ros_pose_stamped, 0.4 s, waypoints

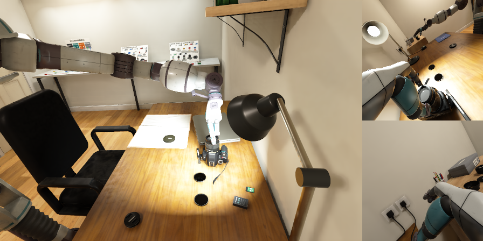R 460 -577 916, 88 32 -35, 39 -90 17, 119, tips 21 -14 152, 30 130 154, 6 130 155. L 766 238 864, -1 -11 -99, 18 98 -11, 34, tips 22 -21 153, 21 -94 155, 8 -55 78. Base. Camera 571 -462 1348, 7 88 -47, 99 -13 -9
right_pose: {position: {x: 0.4602, y: -0.5773, z: 0.9164}, orientation: {x: -0.794, y: -0.215, z: -0.567, w: 0.046}}
right_gripper: {position: 0.1190}
right_thumb: {thumb_x: 0.0213, thumb_y: -0.0136, thumb_z: 0.1519}
right_index: {index_x: 0.0299, index_y: 0.1296, index_z: 0.1536}
right_middle: {middle_x: 0.0057, middle_y: 0.1303, middle_z: 0.1545}
left_pose: {position: {x: 0.7659, y: 0.2382, z: 0.8639}, orientation: {x: 0.091, y: 0.994, z: -0.057, w: 0.000}}
left_gripper: {position: 0.0336}
left_thumb: {thumb_x: 0.0222, thumb_y: -0.0208, thumb_z: 0.1530}
left_index: {index_x: 0.0214, index_y: -0.0943, index_z: 0.1546}
left_middle: {middle_x: 0.0085, middle_y: -0.0554, middle_z: 0.0782}
base: {forward: 0.0000, left: 0.0000, turn_left: 0.000}

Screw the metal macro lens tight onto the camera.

right_pose: {position: {x: 0.4598, y: -0.5777, z: 0.9161}, orientation: {x: -0.793, y: -0.215, z: -0.568, w: 0.047}}
right_index: {index_x: 0.0300, index_y: 0.1295, index_z: 0.1536}
left_pose: {position: {x: 0.7647, y: 0.2378, z: 0.8651}, orientation: {x: 0.429, y: 0.902, z: -0.051, w: 0.012}}
left_gripper: {position: 0.0185}
left_thumb: {thumb_x: 0.0235, thumb_y: -0.0303, thumb_z: 0.1519}
left_index: {index_x: 0.0224, index_y: -0.0849, index_z: 0.1538}
left_middle: {middle_x: 0.0084, middle_y: -0.0554, middle_z: 0.0781}
base: {forward: -0.0001, left: -0.0002, turn_left: 0.000}
